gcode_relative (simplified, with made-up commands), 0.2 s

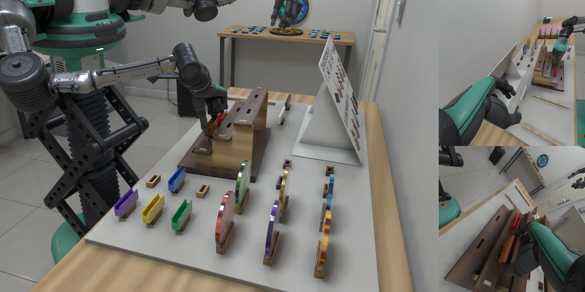R 501 -48 114, 20 4 -98, -23 97 -1, 42, tips 16 10 124, 14 89 125, 6 45 63, -10 42 56, -22 42 51. L 501 429 315, -22 -31 -92, -82 57 0, 40, tips 15 -19 125, 23 -74 125, 6 -74 125, -10 -40 66, -22 -39 59. Base. Camera 929 -804 501, -42 78 -46, 88 47 1

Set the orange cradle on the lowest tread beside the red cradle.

T1 G91 G1 X0.3 Y-0.9 Z-1.3 A0.1 B-0.2 C0.3 S26.9
T2 G91 G1 X0.0 Y0.0 Z0.0 A0.0 B0.0 C0.0 S40.2
